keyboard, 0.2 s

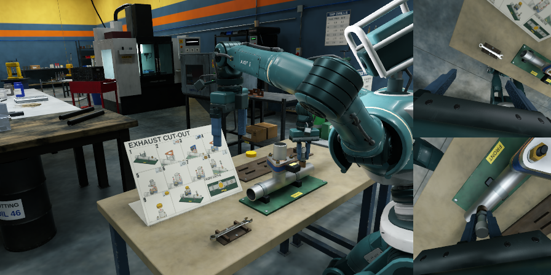R 393 446 1176, 0 100 0, -100 0 -5, 21. L 55 219 751, 0 100 0, 60 0 80, 110. Base. Camera 554, -1 28 96, 100 4 0

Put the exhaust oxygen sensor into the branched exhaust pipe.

R> e17 x4
